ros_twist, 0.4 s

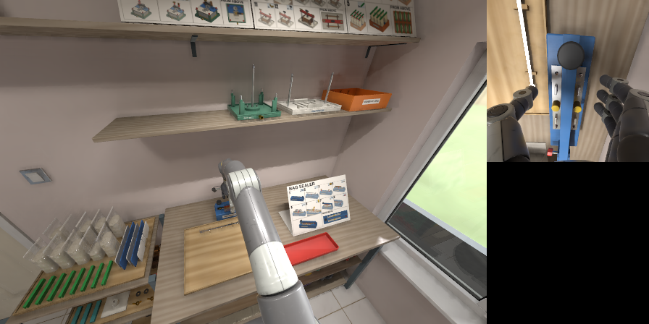R 775 -7 102, 0 -2 -100, 100 -2 0, 112, tips 0 -69 176, 30 66 178, 0 66 178, -30 66 178. Base. Camera 26 130 886, 81 -25 -53, -29 -96 0

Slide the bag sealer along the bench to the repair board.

twist: {linear: {x: 0.001, y: -0.069, z: -0.086}, angular: {x: 0.04, y: 0.01, z: 0.01}}
gripper: {position: 0.098}
thumb: {thumb_x: 0.000, thumb_y: 0.030, thumb_z: 0.000}
index: {index_x: 0.000, index_y: -0.012, index_z: 0.000}
middle: {middle_x: 0.000, middle_y: -0.016, middle_z: 0.000}
ring: {ring_x: 0.000, ring_y: -0.013, ring_z: 0.000}
cmd_vel: {linear: {x: 0.000, y: 0.000}, angular: {z: 0.000}}
